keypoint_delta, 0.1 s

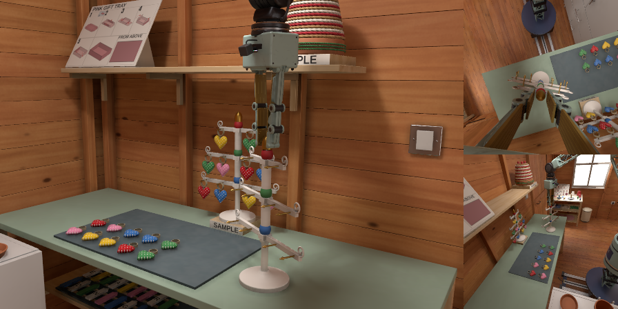R 88 134 1021, 0 100 0, -50 0 87, 34. Base. Camera 510, 0 17 99, 100 -1 0

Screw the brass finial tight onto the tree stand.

R500500500515500513485500487
